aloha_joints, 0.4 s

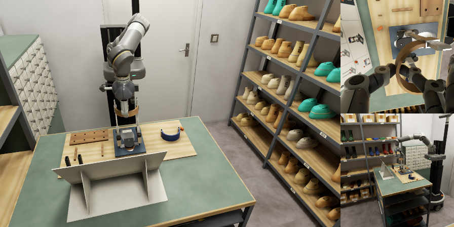R joints -26 51 -53 67 7 102 135, 702 -16 289, -10 1 -99, -98 15 10, 1, tips 0 -13 175, 30 106 172, 0 11 178, -30 95 176. Torso joints 863. Base. Camera 1594 -71 858, -80 25 -55, 27 96 4
[-0.451, 0.898, -0.928, 1.177, 0.114, 1.775, 2.348, 0.01, 0.000, -0.013, 0.175, 0.030, 0.106, 0.172, 0.000, 0.011, 0.178, -0.030, 0.095, 0.176, 0.863, 0.000, 0.000, 0.000]

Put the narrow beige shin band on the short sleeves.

[-0.462, 0.962, -0.908, 1.255, 0.230, 1.621, 2.380, 0.00, 0.000, 0.000, 0.169, 0.030, 0.108, 0.171, 0.000, -0.010, 0.168, -0.030, 0.095, 0.176, 0.863, 0.000, 0.000, 0.000]
